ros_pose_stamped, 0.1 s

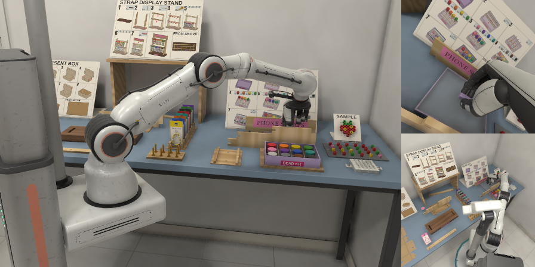R 859 35 38, 4 4 -100, 69 73 5, 9, tips 21 51 176, 33 81 178, 9 82 178, -14 57 89, -30 57 79. Base. Camera -269 -929 543, 54 77 -34, 82 -57 1
pose: {position: {x: 0.8592, y: 0.0354, z: 0.0376}, orientation: {x: 0.369, y: 0.929, z: 0.023, w: 0.010}}
gripper: {position: 0.0090}
thumb: {thumb_x: 0.0211, thumb_y: 0.0515, thumb_z: 0.1764}
index: {index_x: 0.0332, index_y: 0.0815, index_z: 0.1778}
middle: {middle_x: 0.0088, middle_y: 0.0820, middle_z: 0.1776}
ring: {ring_x: -0.0138, ring_y: 0.0570, ring_z: 0.0887}
little: {little_x: -0.0298, little_y: 0.0567, little_z: 0.0794}
base: {forward: 0.0000, left: 0.0000, turn_left: 0.000}

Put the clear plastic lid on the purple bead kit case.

pose: {position: {x: 0.8592, y: 0.0350, z: 0.0415}, orientation: {x: 0.369, y: 0.929, z: 0.023, w: 0.010}}
gripper: {position: 0.0000}
thumb: {thumb_x: 0.0225, thumb_y: 0.0670, thumb_z: 0.1713}
index: {index_x: 0.0326, index_y: 0.0725, index_z: 0.1750}
middle: {middle_x: 0.0082, middle_y: 0.0741, middle_z: 0.1746}
ring: {ring_x: -0.0138, ring_y: 0.0575, ring_z: 0.0847}
little: {little_x: -0.0293, little_y: 0.0575, little_z: 0.0763}
base: {forward: -0.0001, left: 0.0000, turn_left: 0.000}
